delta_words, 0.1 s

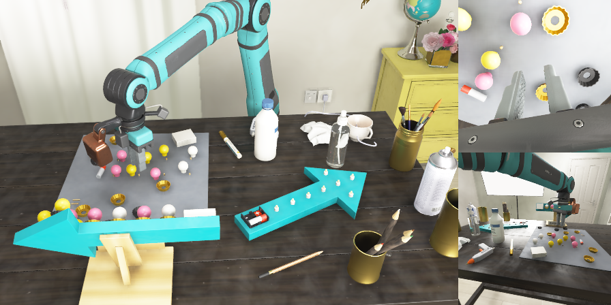R -245 741 940, 0 100 0, 68 0 -73, 24. Camera 834, 0 60 80, 100 0 0

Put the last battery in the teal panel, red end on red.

R left 38 down 2 away 19 ccw 14
